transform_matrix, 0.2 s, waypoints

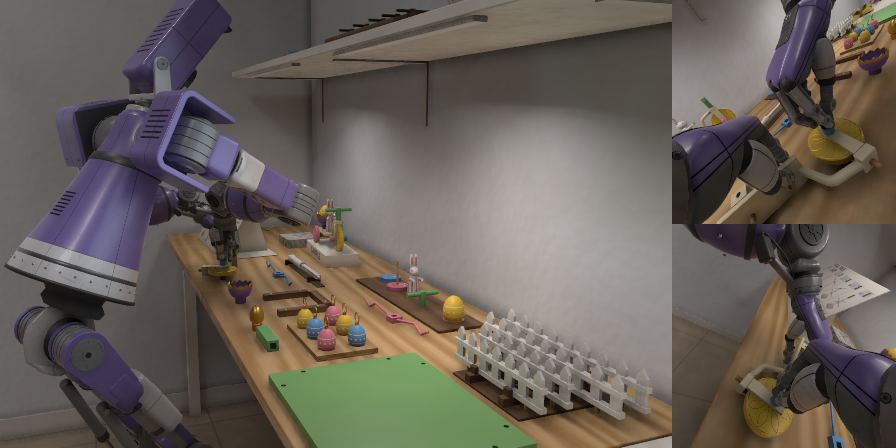R 397 176 71, 0 1 -100, 66 75 1, 0, tips 15 43 124, 24 50 125, 6 51 125, -10 40 65. L 462 240 47, 3 -16 -99, -50 85 -16, 2, tips 16 -39 124, 21 -58 127, 4 -54 125, -12 -52 121. Base. Camera -693 -1308 476, 72 68 -17, 69 -73 0
right matrix: -0.751 0.660 0.002 0.397 0.660 0.751 0.007 0.176 0.003 0.006 -1.000 0.071; gripper: 0.000; thumb: 0.015 0.043 0.124; index: 0.024 0.050 0.125; middle: 0.006 0.051 0.125; ring: -0.010 0.040 0.065
left matrix: -0.863 -0.505 0.030 0.462 -0.502 0.849 -0.165 0.240 0.057 -0.158 -0.986 0.047; gripper: 0.002; thumb: 0.016 -0.039 0.124; index: 0.021 -0.058 0.127; middle: 0.004 -0.054 0.125; ring: -0.012 -0.052 0.121
base: 0.000 0.000 0.000

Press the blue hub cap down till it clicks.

right matrix: -0.751 0.661 0.001 0.397 0.661 0.751 0.003 0.174 0.001 0.003 -1.000 0.063; thumb: 0.015 0.048 0.122; index: 0.023 0.046 0.124; middle: 0.006 0.050 0.124; ring: -0.010 0.040 0.062
left matrix: -0.863 -0.505 0.030 0.462 -0.502 0.849 -0.165 0.240 0.058 -0.157 -0.986 0.046; gripper: 0.000; thumb: 0.015 -0.064 0.112; index: 0.020 -0.044 0.122; middle: 0.005 -0.048 0.121; ring: -0.012 -0.049 0.120
